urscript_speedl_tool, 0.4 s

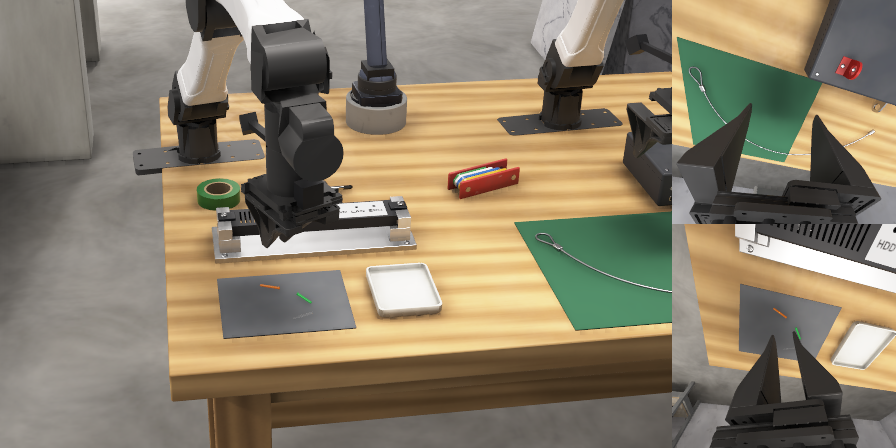R -69 709 1183, 1 100 0, 84 -1 55, 22. L 450 669 1359, -2 100 2, 97 2 23, 75. Camera 788, 1 50 86, 100 -1 0

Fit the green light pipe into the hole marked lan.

speedl(in_tool([-0.094, 0.030, 0.128, -0.02, 0.06, -0.40]), a=5) # right
rq_move(180) # right
speedl(in_tool([0.000, 0.000, 0.000, 0.00, 0.00, 0.00]), a=5) # left
rq_move(0) # left
